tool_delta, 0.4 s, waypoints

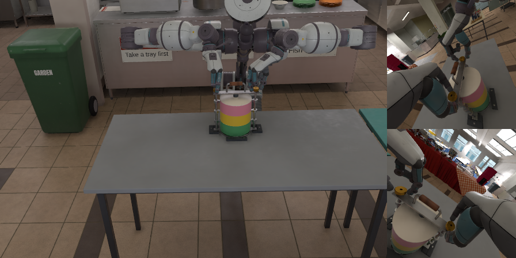R 73 766 1598, -1 100 -8, 5 -8 -100, 18, tips 21 31 153, 23 85 154, 9 54 88. L 261 768 1591, -9 100 -4, 85 10 51, 18, tips 21 -32 153, 23 -85 155, 9 -56 78. Camera 1001, -2 53 85, 100 4 0

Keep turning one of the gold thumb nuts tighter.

R498501500497507434501t500500500i500500500m500500504 L500500499499493433499t500500500i499500501m500502508
